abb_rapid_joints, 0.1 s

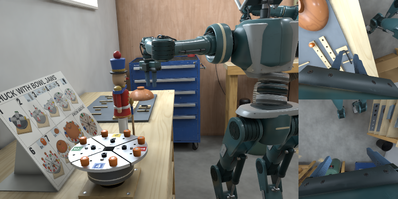R joints 116 34 -91 104 -66 98 -108, 402 -108 283, 0 0 -100, 0 100 0, 110. L joints 89 125 -86 126 93 -92 131, 193 507 133, 1 -1 -100, -77 -64 0, 33. Torso joints 410. Base. Camera -1089 678 403, 96 -12 -26, -14 -99 -6
T_ROB_R: MoveAbsJ [115.7,33.6,-90.5,103.9,-65.8,97.9,-108.0], vmax, fine, tool0;
T_ROB_R: g_MoveTo 110.0;
T_ROB_L: MoveAbsJ [89.2,124.5,-86.3,125.6,92.8,-91.8,130.8], vmax, fine, tool0;
T_ROB_L: g_MoveTo 32.8;
Set_torso [410.3];
Set_base [0.0,0.0,0.0];

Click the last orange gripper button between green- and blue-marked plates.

T_ROB_L: MoveAbsJ [88.5,116.7,-89.3,114.0,90.3,-88.4,138.9], vmax, fine, tool0;
